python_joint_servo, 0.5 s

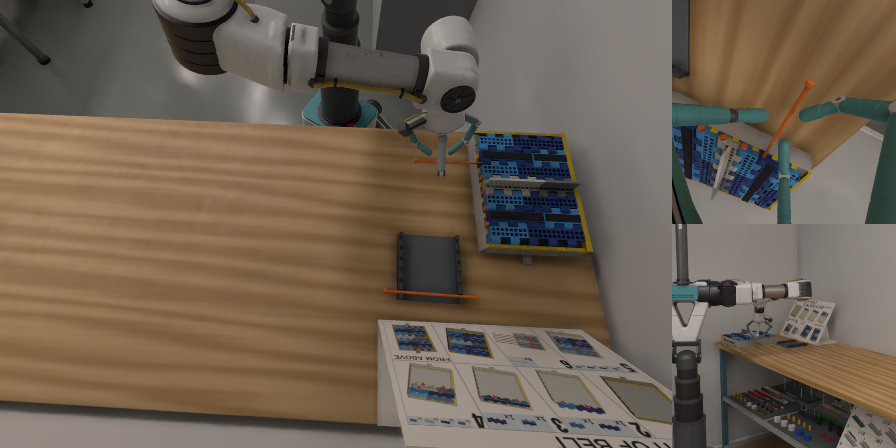R joints 101 77 -108 109 -97 67 97, 505 -354 44, 26 5 -97, -42 90 -7, 40, tips 0 -26 167, 23 13 167, -23 13 168. Torso joints 346. Base. Camera 511 -807 682, -19 28 -94, 84 54 0
arm.servo_j([1.769, 1.352, -1.886, 1.895, -1.696, 1.162, 1.693])
arm.gripper.move(0.040)
arm.move_thumb(0.000, -0.026, 0.167)
arm.move_index(0.023, 0.013, 0.167)
arm.move_middle(-0.023, 0.013, 0.168)
torso.move(0.346)
base.move(0.000, 0.000, 0.000)

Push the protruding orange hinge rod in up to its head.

arm.servo_j([1.726, 1.677, -1.886, 2.173, -2.010, 0.869, 1.867])
arm.move_thumb(0.000, -0.025, 0.167)
arm.move_index(0.022, 0.013, 0.167)
arm.move_middle(-0.022, 0.013, 0.167)
